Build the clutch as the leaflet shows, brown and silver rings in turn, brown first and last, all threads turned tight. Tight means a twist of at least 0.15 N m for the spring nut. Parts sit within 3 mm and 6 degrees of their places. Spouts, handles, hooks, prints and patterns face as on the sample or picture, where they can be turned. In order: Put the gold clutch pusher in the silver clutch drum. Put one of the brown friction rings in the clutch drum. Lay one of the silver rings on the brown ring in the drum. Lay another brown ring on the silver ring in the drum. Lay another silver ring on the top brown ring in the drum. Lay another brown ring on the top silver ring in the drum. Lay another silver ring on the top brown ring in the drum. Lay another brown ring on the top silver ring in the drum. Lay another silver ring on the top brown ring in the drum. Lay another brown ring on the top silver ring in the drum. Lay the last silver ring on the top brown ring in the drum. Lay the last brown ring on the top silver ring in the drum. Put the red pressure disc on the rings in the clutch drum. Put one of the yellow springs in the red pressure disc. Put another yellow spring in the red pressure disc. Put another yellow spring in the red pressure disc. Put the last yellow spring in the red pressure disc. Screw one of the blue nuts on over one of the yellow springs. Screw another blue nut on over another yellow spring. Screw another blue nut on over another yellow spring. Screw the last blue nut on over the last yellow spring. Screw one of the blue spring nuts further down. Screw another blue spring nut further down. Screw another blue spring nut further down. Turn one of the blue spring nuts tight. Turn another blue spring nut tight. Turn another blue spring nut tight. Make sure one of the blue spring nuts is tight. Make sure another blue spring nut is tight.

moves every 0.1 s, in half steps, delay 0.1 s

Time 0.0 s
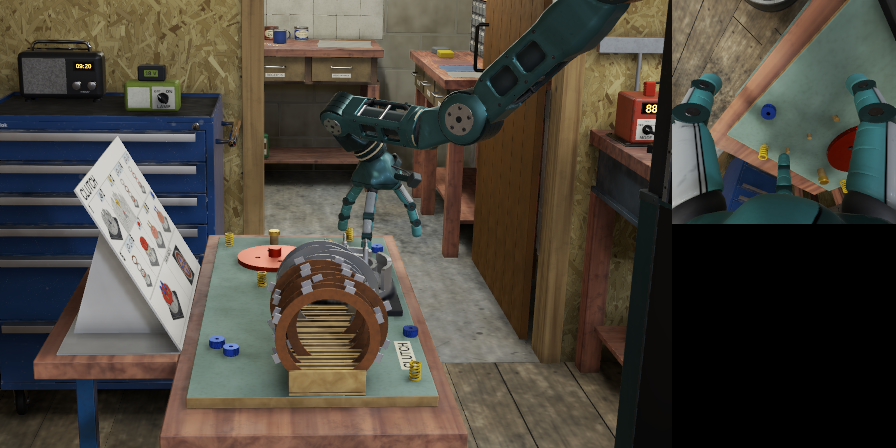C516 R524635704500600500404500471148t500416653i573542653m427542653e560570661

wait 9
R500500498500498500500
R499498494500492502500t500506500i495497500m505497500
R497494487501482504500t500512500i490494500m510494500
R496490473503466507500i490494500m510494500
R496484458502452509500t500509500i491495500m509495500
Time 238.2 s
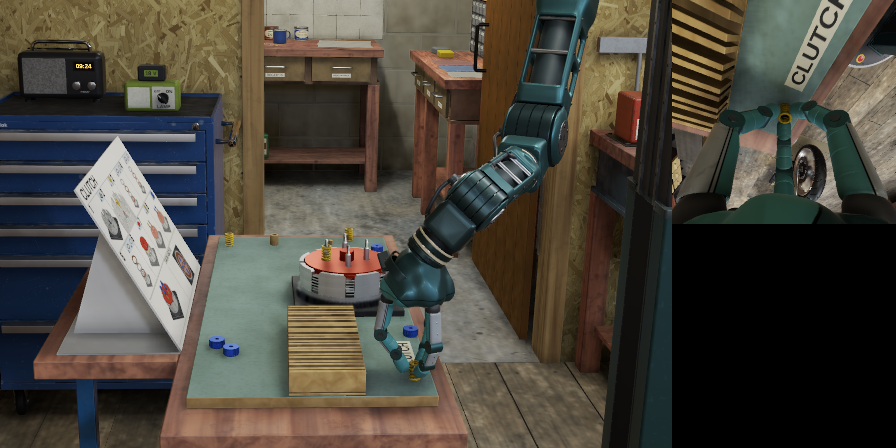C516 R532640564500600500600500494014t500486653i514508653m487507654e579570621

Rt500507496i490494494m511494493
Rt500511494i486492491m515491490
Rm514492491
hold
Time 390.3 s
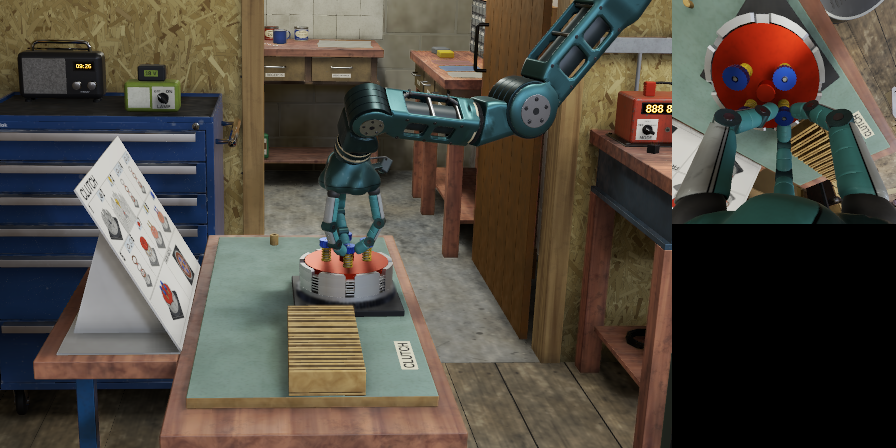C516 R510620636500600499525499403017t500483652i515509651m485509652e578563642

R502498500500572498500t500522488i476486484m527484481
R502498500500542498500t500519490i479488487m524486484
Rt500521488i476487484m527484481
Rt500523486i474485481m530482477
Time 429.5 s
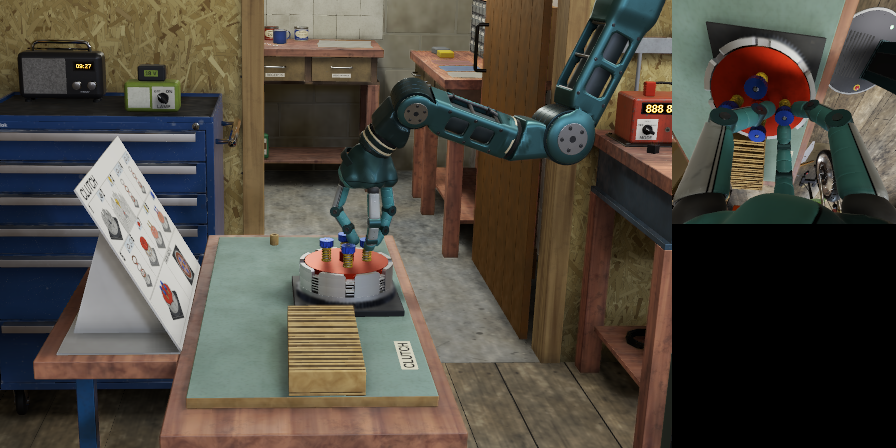C516 R517620645500600500594500466021t500480652i516509653m483510652e597576654

R498498500500580500500i471483478
R498498500500600500500
R498498500500610498500i472484479m527485481
R498498500500610498500
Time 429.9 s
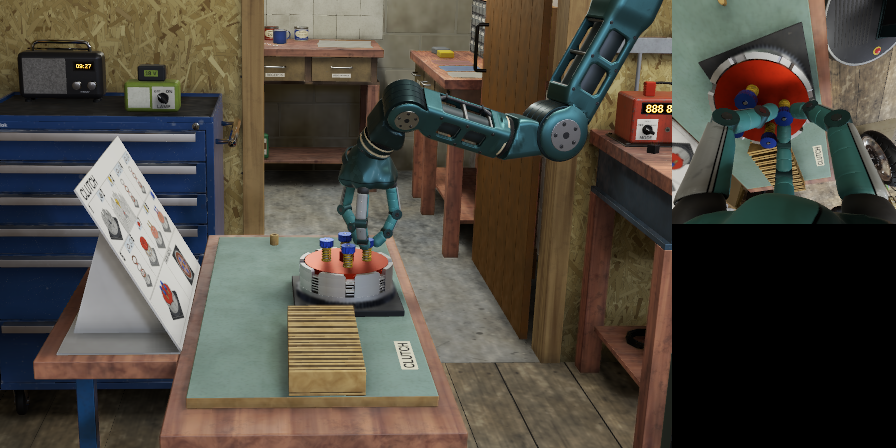C516 R517620645500600499566499425017t500483651i514508652m486508651e591573650

R500498500502594500500
R500498502502574500500
R500498502502546498500
hold
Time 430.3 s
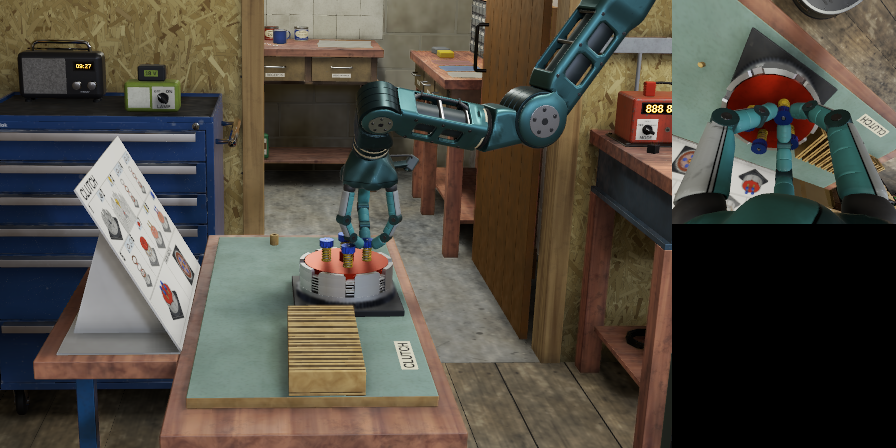C516 R517620645500600499507499400016t500483651i514508651m486508650e582567647

R500498502
hold
Rt500516492i478487486m521488487
Rt500506497i492495496m507496496
Rt500499500i501500500m499500500
Rt500499500
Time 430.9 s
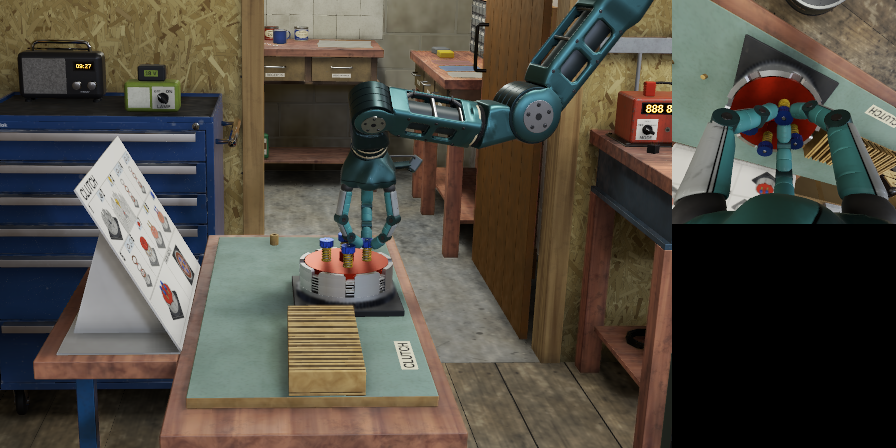C516 R517620645500600500499500400017t500483651i514508652m486508651e580566646

Rt500498500i501501500m499501500
Rt500498500i501501500m499501500
Rt500498500i501500499
Rt500499500
hold
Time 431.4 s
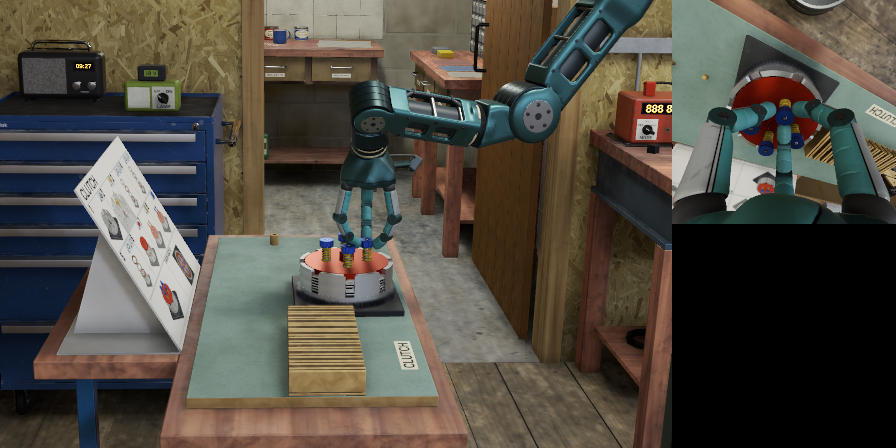C516 R517620645500600500499500400023t500480651i517510652m483510651e580565646

hold
R500498500
R500490500
R500480500500498502500
R495468503500490502500
R493462505499478504500t500499500i502501500m499501500
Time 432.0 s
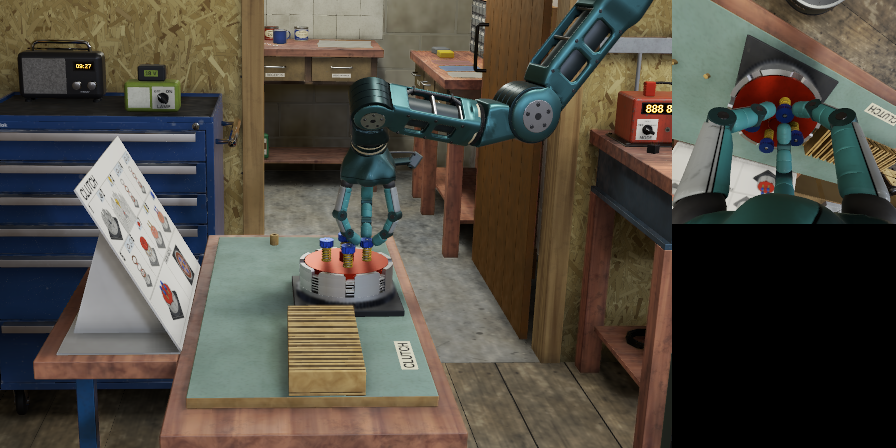C516 R517617645500600500499500400023t500480651i517510651m483510651e580566646

R486460509497462504500t500498501i503501501m498501501
R483466513499448504500t500497501m497502501
R481476514499438504500i502501501
R483486515500432502500
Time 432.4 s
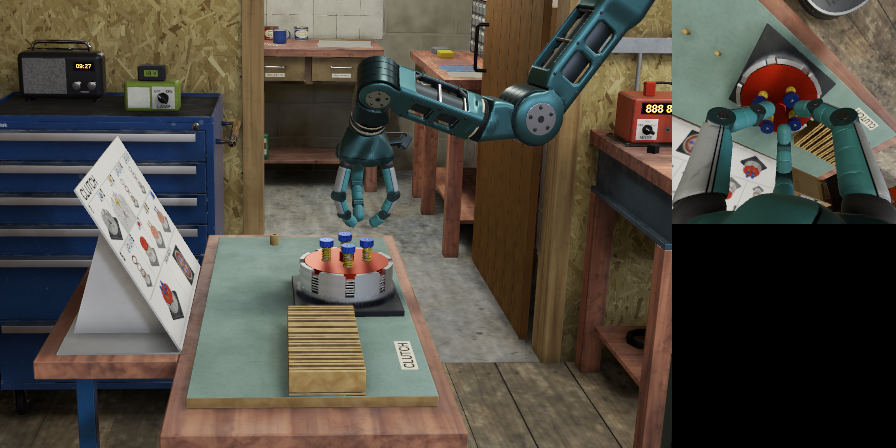C516 R514610647498600498524499403027t500478652i519511652m482511652e582567648

R485494515500430500500
R487498514502432498500
R489504514502432498500
R487508514502430498500
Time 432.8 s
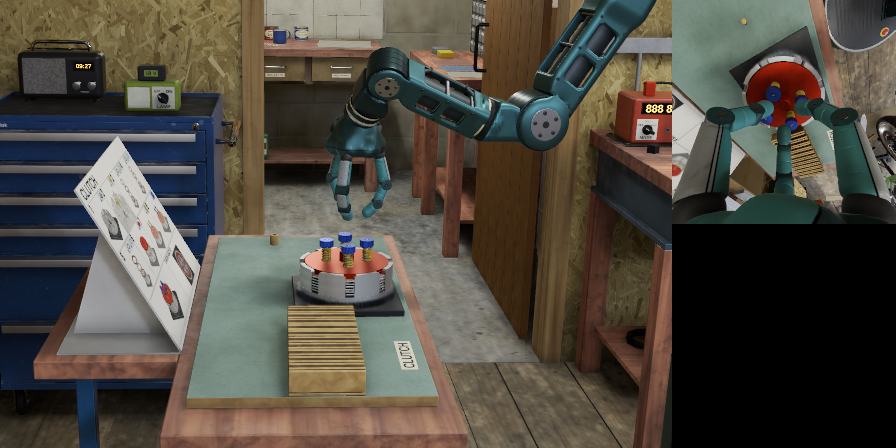C516 R511608649499600498566499425030t500477652i520512652m480512652e585570651

R489516512502434500500
R492522511502444500500
R494524509502460500500
R495522505500474500500
